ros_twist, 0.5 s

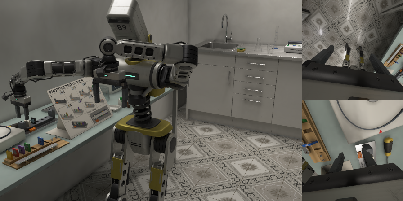R 191 -637 932, 0 0 -100, -5 -100 0, 54. L 449 126 1216, 0 0 -100, 0 -100 0, 110. Base. Camera 1479 832 1639, -84 -44 -32, -46 89 0

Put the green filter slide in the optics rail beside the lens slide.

right_twist: {linear: {x: 0.180, y: 0.148, z: 0.000}, angular: {x: 0.00, y: 0.00, z: -0.05}}
right_gripper: {position: 0.054}
left_twist: {linear: {x: 0.000, y: 0.000, z: 0.000}, angular: {x: 0.00, y: 0.00, z: 0.00}}
left_gripper: {position: 0.110}
cmd_vel: {linear: {x: 0.000, y: 0.000}, angular: {z: 0.000}}
